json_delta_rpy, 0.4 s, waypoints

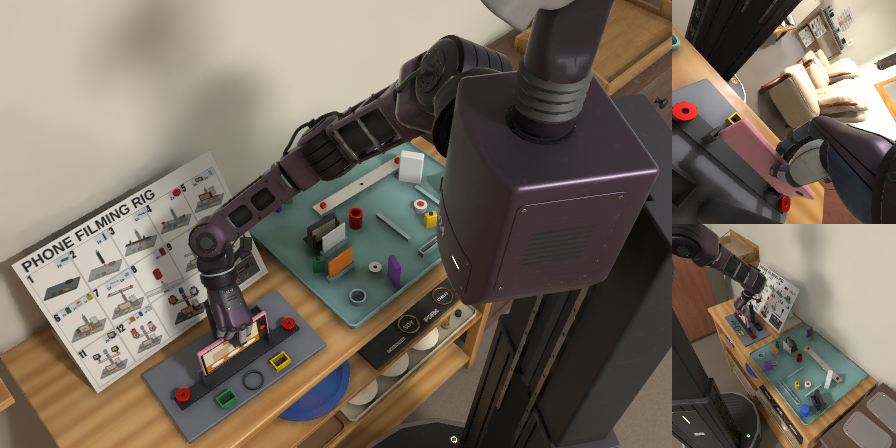R 419 -207 120, 25 4 -97, -45 89 -9, 4, tips 14 31 105, 21 47 105, 6 48 105, -8 36 47, -18 35 43. Base. Camera 334 465 1184, -11 -64 -76, -99 17 -1

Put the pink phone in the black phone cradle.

{"arm": {"position": {"x": 0.8, "y": 1.4, "z": -3.5}, "rotation": {"roll": 0.0, "pitch": 0.1, "yaw": 0.0}, "grip": 0.00, "thumb": {"thumb_x": 2.4, "thumb_y": 17.9, "thumb_z": -7.0}, "index": {"index_x": -2.6, "index_y": -10.5, "index_z": -4.4}, "middle": {"middle_x": -1.2, "middle_y": -8.3, "middle_z": -4.3}, "ring": {"ring_x": 0.2, "ring_y": -1.7, "ring_z": 1.5}, "little": {"little_x": 0.3, "little_y": 0.1, "little_z": 0.1}}, "base": {"forward": 0.2, "left": 0.0, "turn_left": 0.0}}
